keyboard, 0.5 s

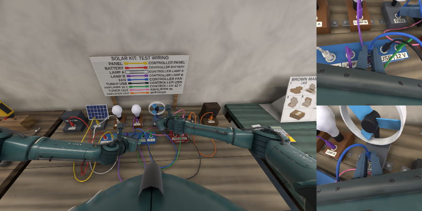R -1 509 444, -46 56 69, 83 1 55, 10. L -130 516 326, 23 63 74, 95 1 -30, 10. Base. Camera 569, 0 66 75, 100 0 0

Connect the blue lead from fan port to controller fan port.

R> f5 x10 L> f5 x10
